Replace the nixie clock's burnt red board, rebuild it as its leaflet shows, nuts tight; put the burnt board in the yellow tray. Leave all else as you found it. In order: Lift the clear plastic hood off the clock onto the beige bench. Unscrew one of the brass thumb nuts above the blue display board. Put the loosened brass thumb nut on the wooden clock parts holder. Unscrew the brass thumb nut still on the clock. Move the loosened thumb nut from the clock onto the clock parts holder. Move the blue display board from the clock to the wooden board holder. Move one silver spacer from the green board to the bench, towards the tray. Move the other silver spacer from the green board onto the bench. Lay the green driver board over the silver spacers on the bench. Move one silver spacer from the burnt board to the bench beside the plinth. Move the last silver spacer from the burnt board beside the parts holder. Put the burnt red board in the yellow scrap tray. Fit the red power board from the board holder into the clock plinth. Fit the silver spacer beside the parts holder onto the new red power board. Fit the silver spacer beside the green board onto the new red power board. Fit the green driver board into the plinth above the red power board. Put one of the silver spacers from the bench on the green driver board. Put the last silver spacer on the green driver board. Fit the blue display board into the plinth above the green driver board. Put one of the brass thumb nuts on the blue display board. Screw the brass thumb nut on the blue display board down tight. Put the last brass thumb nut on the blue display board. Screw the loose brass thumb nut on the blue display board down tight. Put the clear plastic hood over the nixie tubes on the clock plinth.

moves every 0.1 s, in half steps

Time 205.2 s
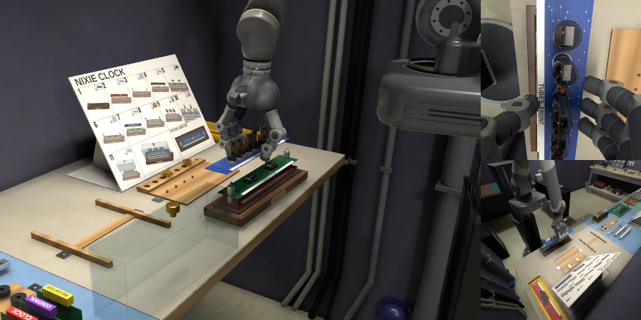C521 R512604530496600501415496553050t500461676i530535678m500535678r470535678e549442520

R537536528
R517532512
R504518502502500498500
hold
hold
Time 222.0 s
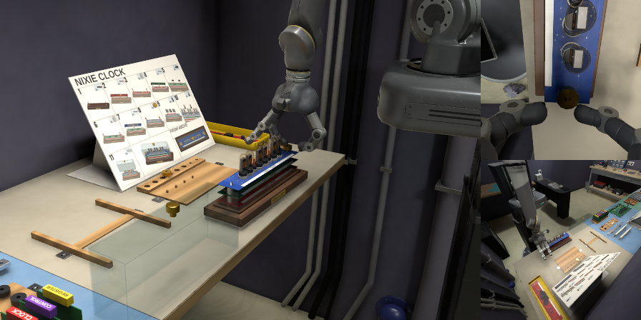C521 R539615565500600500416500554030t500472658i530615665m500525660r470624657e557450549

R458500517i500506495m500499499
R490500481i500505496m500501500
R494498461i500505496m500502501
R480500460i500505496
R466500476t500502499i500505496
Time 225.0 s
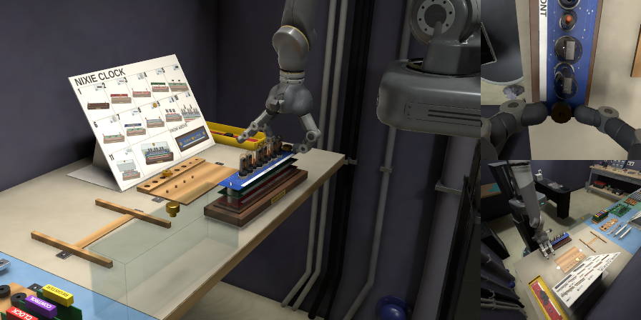C521 R535615562500600500415500553029t500473658i530623659m500525660r470625657e554450546

R490500485
R481500468
R502500466
R529500477
R524500503
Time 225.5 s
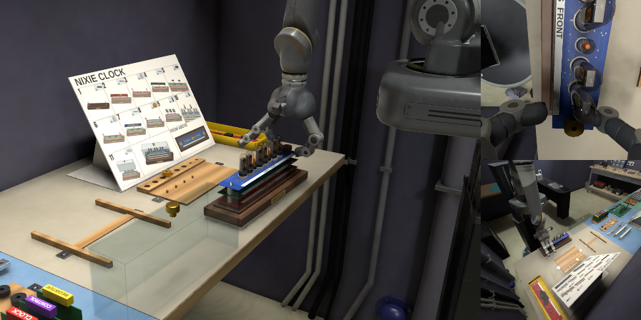C521 R536615555500600500415500553030t500473658i530623659m500526660r470625657e552449542

R503500527
R504502535
R519500532m500498499
R532500522m500497499
R528500515
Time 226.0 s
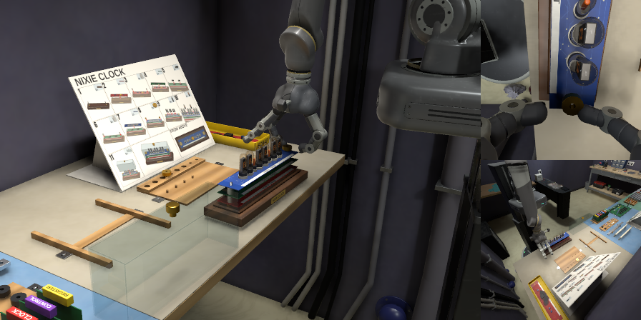C521 R540615563500600500415500553034t500472658i530623659m500530661r470625657e556449547

R487500527m500494498
R447500540m500494498
R458500517m500498500
R490500481m500501501
R494500461
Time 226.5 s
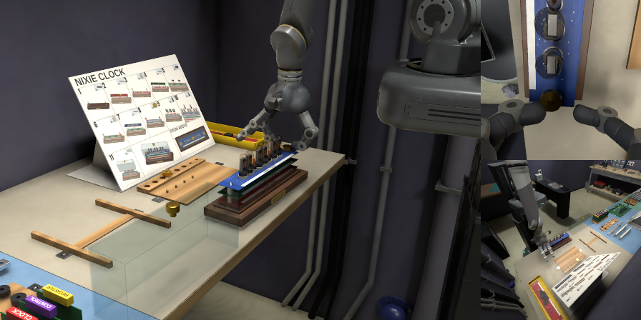C521 R534615565500600500415500553030t500471659i530623659m500525660r470625657e555451548

R478500461t500502499m500501500
R464500476
R467500486t500503498
R513498475t500504498
R558498464t500504498
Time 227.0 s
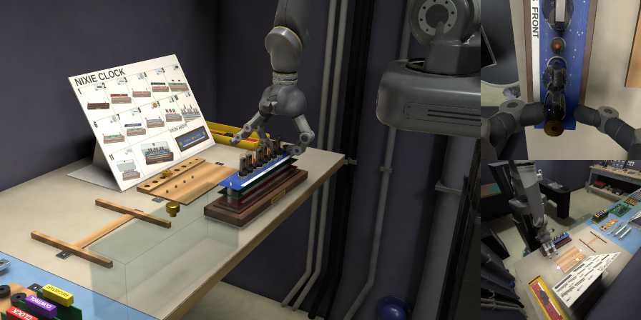C521 R532615557500600500415500553029t500472657i530623659m500525660r470625657e551450543

R546498487t500501500
R512500519
R506502535t500499501
R518502534
R532500522m500497499
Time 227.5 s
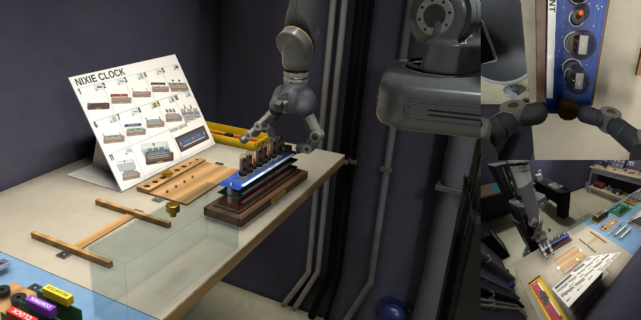C521 R538615562500600500415500553033t500473658i530623659m500529661r470625657e555449546

R529500513
R487500527m500494498
R447500540m500494498
R458500517m500498500
R490500481m500501501
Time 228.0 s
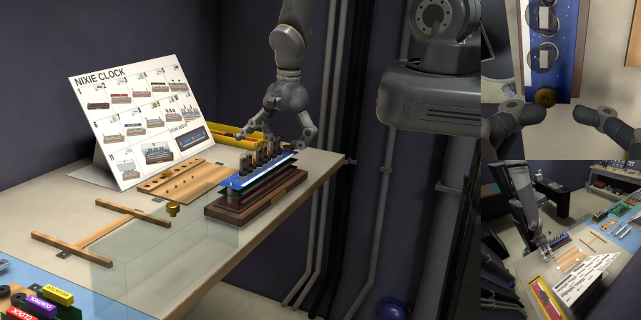C521 R534615568500600500415501553030t500471658i530623659m500524660r470625657e555451549

R494500461
R480500460t500502499
R464500476m500501500
R467500488t500503499
R513500477
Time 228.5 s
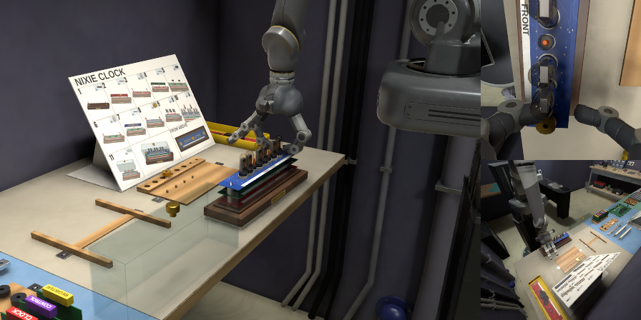C521 R529615560500600500415500553031t500471658i530623659m500526660r470625657e550451543

R556500464t500504499
R546498485t500501499
R514500518
R506502535t500499500
R516500534m500497499
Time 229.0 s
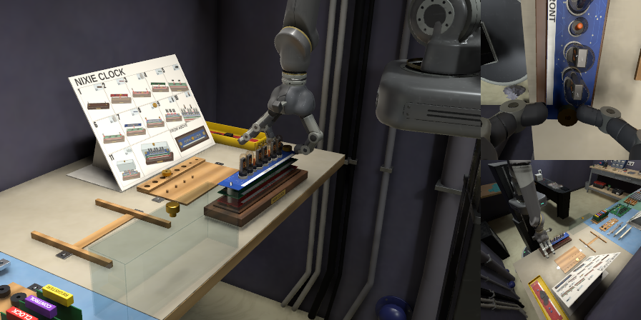C521 R536615561500600500415500553032t500473657i530623659m500528661r470625657e554449545

R532500522
R529500513m500496498
R487500527m500494498
R447500540m500494498
R458500517m500498499
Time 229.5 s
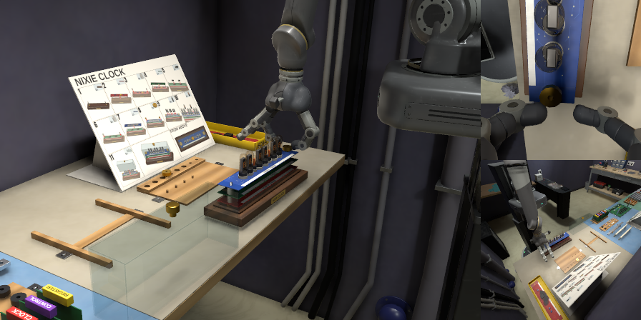C521 R534615568500600500416500554029t500471658i530623659m500524659r470625657e556451549

R490500481m500501500
R494500461
R480500462t500502500m500501501
R464502476m500501501
R467500486t500503499
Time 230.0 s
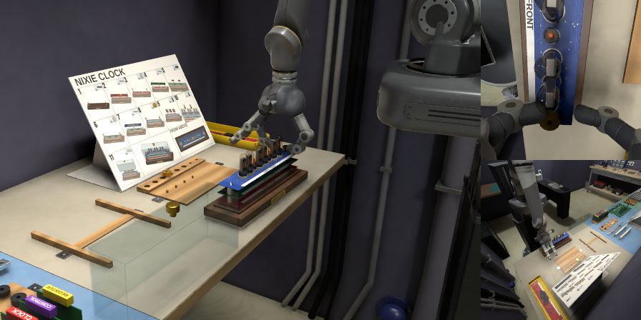C521 R529615560500600500415500553032t500470659i530623659m500525660r470625657e551451544

R513500475
R556500464t500504499
R546498487t500501500
R514498520
R506502535t500499500
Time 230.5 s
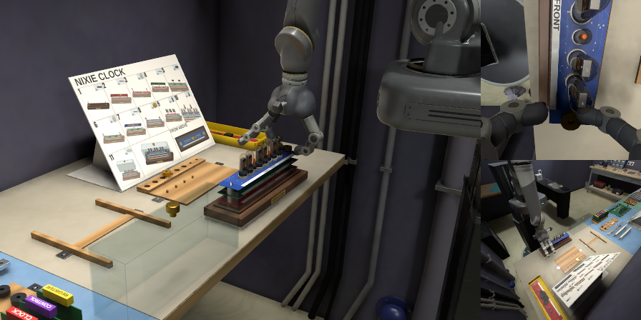C521 R536615559500600500415500553031t500473658i530623659m500528661r470625657e553449544

R516502534m500497499
R532500522
R531500513m500496498
R487500527m500494498
R447500540m500493497
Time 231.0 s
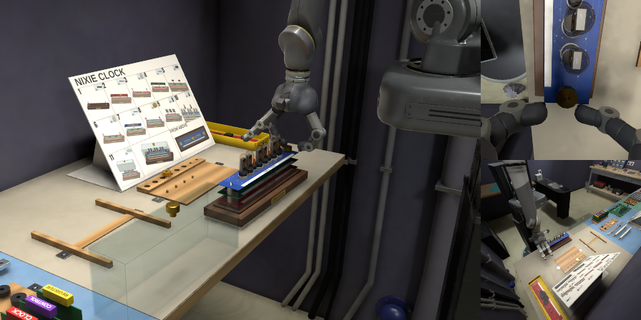C521 R539615565500600500415500553030t500472658i530623659m500526660r470625657e557450549

R458500517m500498499
R490500479m500501500
R494500461m500502501
R480500460
R465502474t500502500
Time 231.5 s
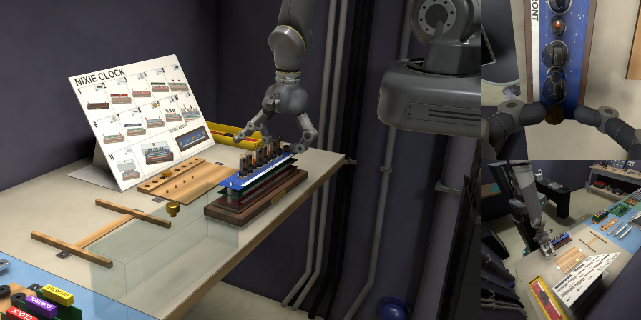C521 R531615561500600500415500553031t500470658i530623659m500525660r470625657e553450545

R463502488
R491500487t500504499
R524500481
R534498500t500501499
R529498525
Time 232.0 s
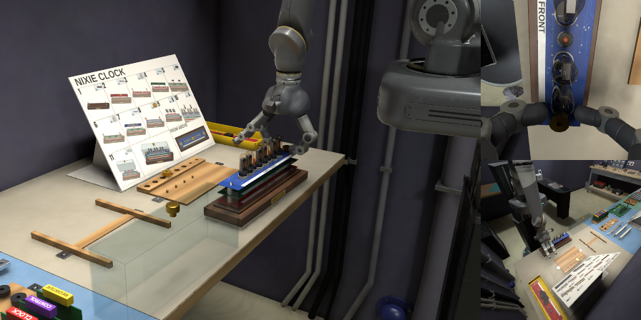C521 R533614560500600500415500553029t500473657i530623659m500526660r470625657e552450543

R517500524t500499500
hold
hold
hold
R500502502500486500500
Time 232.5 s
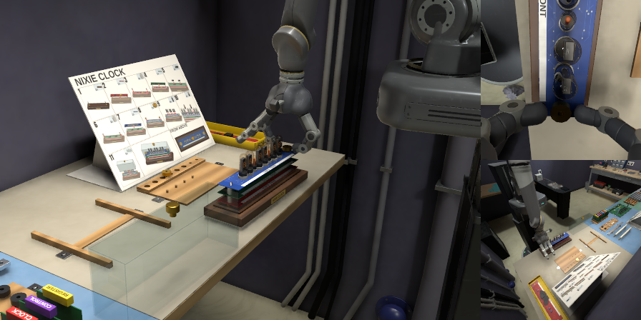C521 R535615562500600500415500552030t500472658i530623659m500526660r470625657e554450546

R500502502500472500500
R500500500500466500500
R500500500500466500500
R500500500500466500500
R498502500500462500500t500504500i500502498m500496500
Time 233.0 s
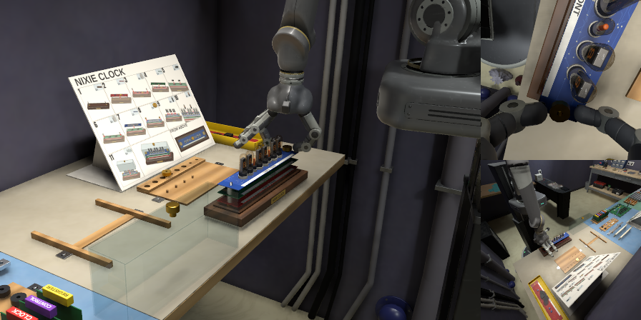C521 R535615562500600500402500521030t500472658i530623659m500525660r470625657e555450547

R500500498500436500500t500511500m500489500
R500500498500414500500t500503499i500501499m500496498r500498502
R500500500500436500500t500505497i500498502m500492495r500494505
R498500502500472500500t500508494i500495504m500486491r500493506
Rt500509495i500492506m500485492r500492506
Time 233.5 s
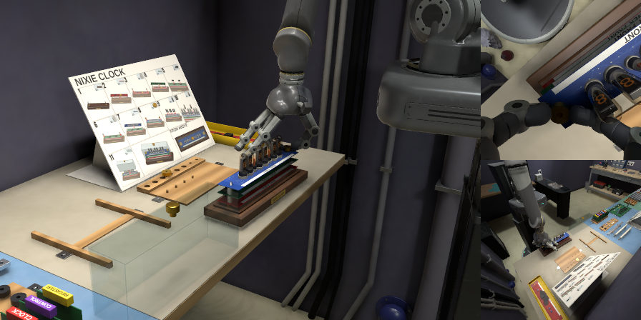C521 R535615561500600500404500471019t500477657i530617663m500519658r470619662e557451550

R498498502500510500500t500511495i500492506m500484493r500492506
R498498502500550500500t500511495i500495504r500492506
R498498504500590500500t500512495i500498501m500484493r500492505
R500498502500604500500m500484492r500492505
R500500502500608500500i500499500r500492505
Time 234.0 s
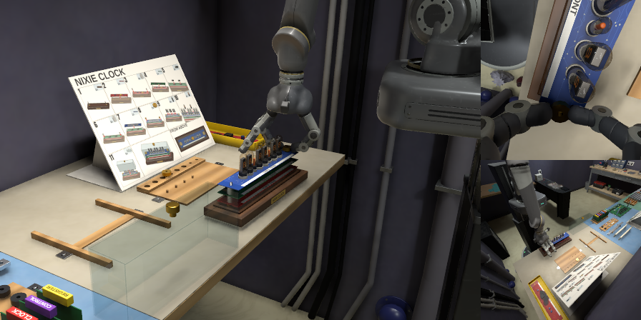C521 R535615562500600500407500538017t500478657i530608670m500518659r470607670e555450547

R500500502500608500500i500496503m500484492r500492505
R500500502500606500500i500494504r500492504
R500500500500606500500i500496503r500494503
R500500500500600500500t500509496i500501499m500488495r500497501
R502500502500564500500t500503499m500495499r500502499
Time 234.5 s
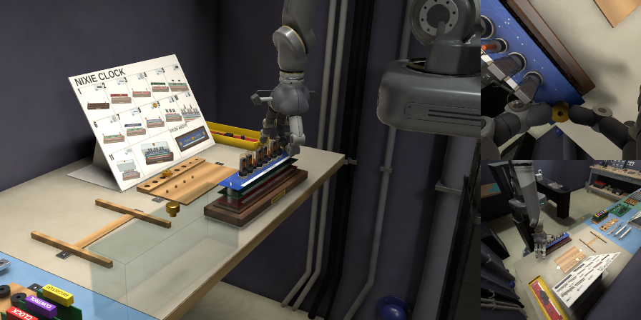C521 R535615562500600500474500596017t500478657i530605672m500519659r470598675e551450543

R502500502500518500500t500499500m500500499r500504498
R500500500500460500500t500498500i500505497m500501499
R498502500500414500500t500497499m500502499
R498502500500396500500t500496500i500505497m500503500
R498500498500394500500m500503500
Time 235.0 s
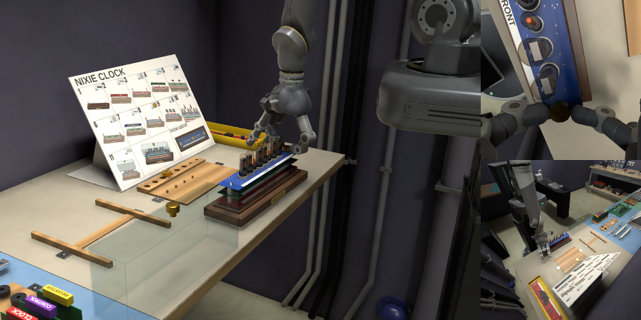C521 R535615562500600500434500575024t500474657i530606671m500522659r470601673e553450545

R498500498500394500500t500497500
R500500498500394500500t500506500i500518486m500497501r500523484
R502500498500394500500
R500500498500402500500m500496501
R498500500500436500500t500499500m500499500
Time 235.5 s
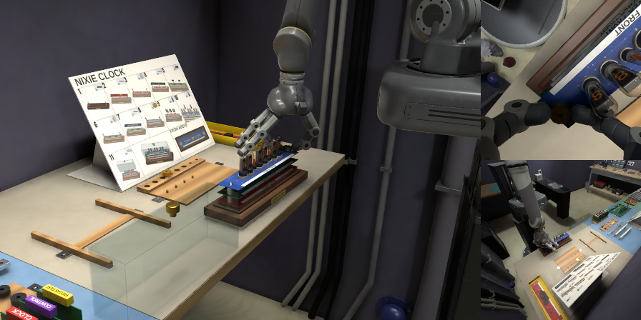C521 R535615561500600500403500478021t500476658i530624658m500520660r470623658e557450549

R498500502500472500500t500503498i500500499m500493497r500499501
Rt500508495i500495504m500487492r500493506
R498500502500510500500t500510495i500493506m500486492
R500498502500550500500t500506497i500492506m500492496r500492506
R500498502500590500500t500505498i500492506m500494497r500492506
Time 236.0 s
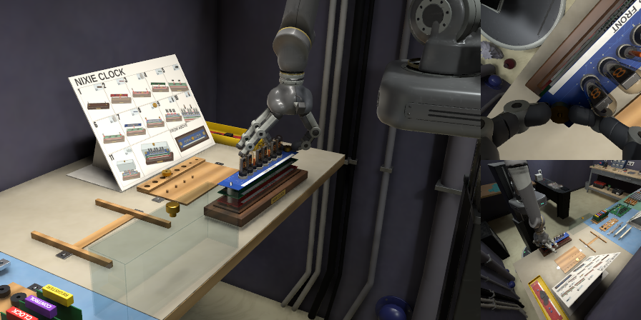C521 R535615562500600500401500487018t500477657i530617663m500519659r470617664e557451549

R498498502500606500500t500506497i500492506m500492496r500492506
R499498506500610500500t500507497i500492505m500489495r500492505
R502500504500610500500t500508496i500492505m500488494r500492505
R502500502500608500500t500509495i500492505m500487493r500493504
R500500500500608500500t500508496i500492505m500487494r500493504
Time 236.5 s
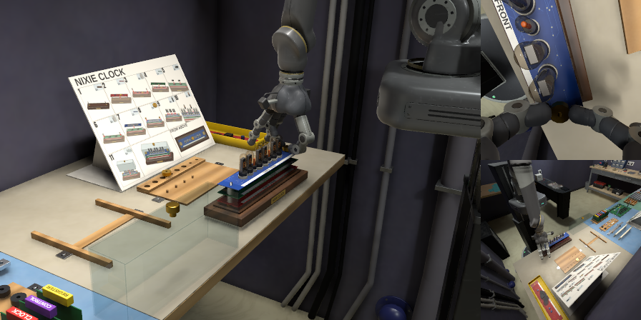C521 R534615562500600500447500585018t500477657i530604672m500519659r470604672e552450545

R504500502500600500500t500506497i500495503m500490495r500496502
R506500503500564500500t500502500i500501499m500497499r500501499
R502500500500518500500t500498501i500505497m500501501r500504498
R500502498500462500500t500497500m500503500r500504498
R498502500500414500500t500496500m500503500
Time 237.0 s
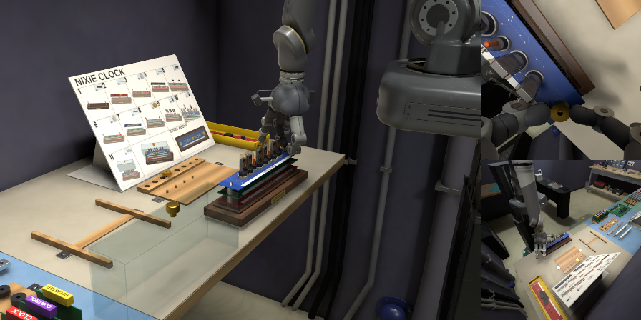C521 R535615562500600500461500592022t500475657i530605672m500521659r470605672e551450543

R500502500500394500500t500496500m500503500
R498500498500392500500
R498500498500394500500i500503498m500502500r500503498
R500500500500394500500t500506501i500519485m500496501r500520485
R500500500500394500500i500519486
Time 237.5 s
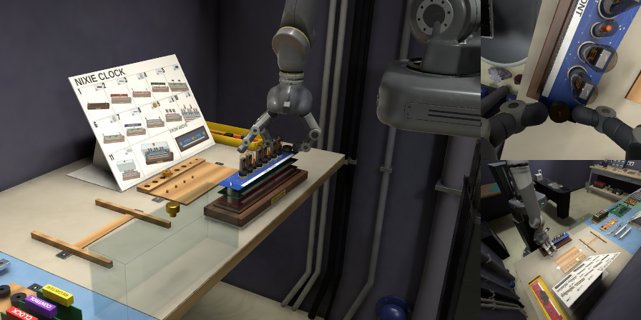C521 R534615562500600500401500512023t500475658i530616664m500521660r470616664e555450548

R500498498500402500500
R500498498500436500500t500500499m500499499
R498500500500472500500t500504498i500498501m500493496r500498502
Rt500508495i500494505m500486492r500493506
R500500502500510500500t500511494i500493506m500482490
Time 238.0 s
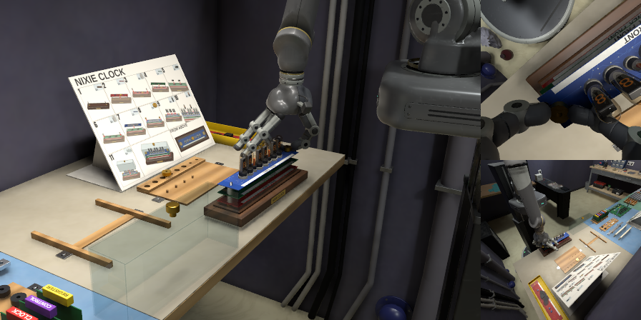C521 R535615562500600500404500471018t500477657i530621660m500518659r470620661e557450550

R500500502500550500500i500492506m500484491r500492506
R500498502500590500500t500512495i500492506m500483492r500492506
R500498502500606500500i500492506r500492506
R500500502500608500500i500492505r500492505
R502500504500608500500i500492505m500482490r500492505
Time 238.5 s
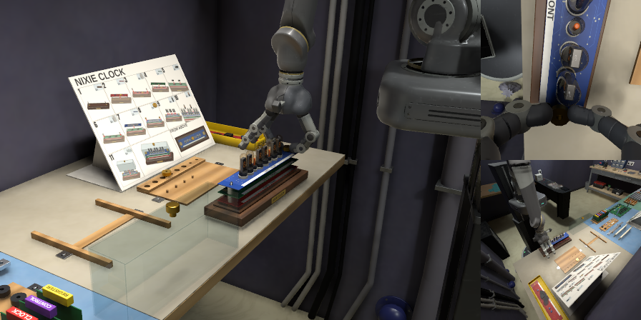C521 R534615561500600500417500555016t500479657i530608669m500518660r470608670e554450546

R503500506500608500500i500492505r500492505
R505500507500608500500i500492505r500492504
R502502502500600500500t500508496i500495503m500486493r500496502
R506502501500566500500t500502499i500501499m500496498r500502499
R508500501500528500500t500498500i500505497m500502501r500506497
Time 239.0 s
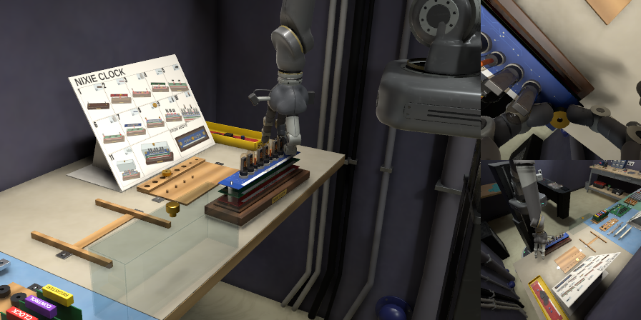C521 R534615562500600500482500598014t500479657i530601674m500517659r470601674e550450542

Rt500497501m500503501
Rt500496500m500504500
Rt500495501m500505500
Rt500494501i500510493m500507500r500509494
Rt500497500i500514490m500505500r500513491
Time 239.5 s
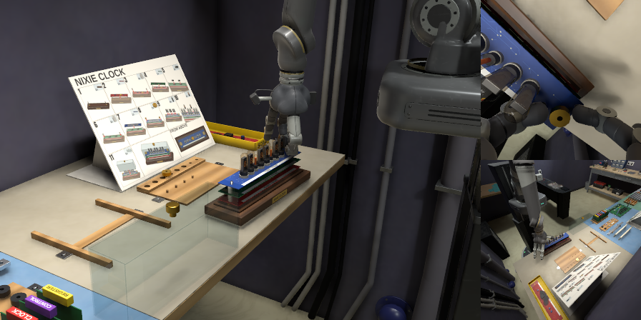C521 R535615562500600500485500599028t500473658i530610668m500525660r470610668e550450542

Rt500499500i500514489r500513490
R500496500i500510492r500510492
R500474500i500506495r500507494
R500448500i500504497r500505496e536460470
R502420498e552446449
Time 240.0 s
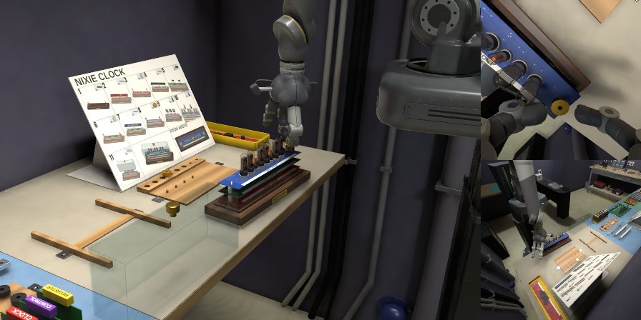C521 R535609562500600500485500599030t500472657i530623658m500526660r470623658e554446538

R500404500e560440432
R486408498500488500500e555452436
R468426496498472500500e539468454
R444474496498450498500
R422522495500430498500
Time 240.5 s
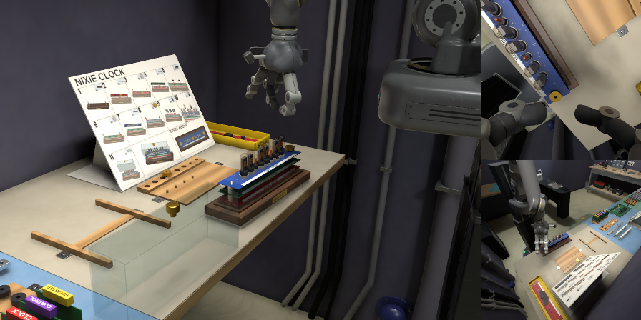C521 R526590561500600500457500590030t500472657i530624657m500526660r470625657e564436525

R410546494500420498500
R410548492500418500500
R414546492500420502500
R412546492500420502500
R410546492500420502500
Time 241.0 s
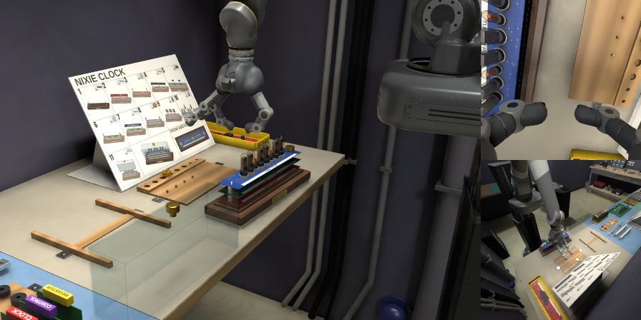C521 R501603560501600500406501533030t500472657i530624657m500526660r470625657e548448535

R412548492500420502500
R414546492500420502500
R412546494500420502500
R412546494500422502500
R414546492500422502500
